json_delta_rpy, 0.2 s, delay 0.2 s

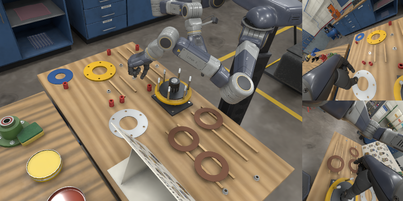R 300 193 240, 1 0 -100, -6 100 0, 72, tips 15 -13 123, 15 104 124, 6 44 74, -10 40 66, -22 39 59. L 572 214 239, 0 0 -100, -88 48 0, 6, tips 15 -32 124, 16 -61 125, 6 -44 74, -10 -40 66, -19 -34 60. Base. Camera 725 1026 896, -18 -69 -70, -98 22 4

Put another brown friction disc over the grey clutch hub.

{"right": {"position": {"x": 0.4, "y": 0.4, "z": -0.2}, "grip": 0.74}, "left": {"position": {"x": 0.4, "y": 0.4, "z": -0.3}, "grip": 0.05}, "base": {"forward": -30.4, "left": 35.7, "turn_left": -4.4}}
